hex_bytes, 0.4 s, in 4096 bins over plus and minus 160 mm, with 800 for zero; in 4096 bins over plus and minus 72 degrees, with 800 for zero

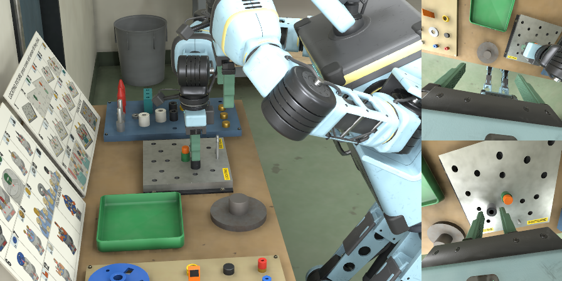R -40 805 1481, 0 100 0, -8 0 100, 34. L 28 574 1320, 0 100 0, -9 0 100, 110. Base. Camera 855, 0 46 89, 100 0 0

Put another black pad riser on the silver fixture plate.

85CA6069A800800800B05800800800800800800000800800800
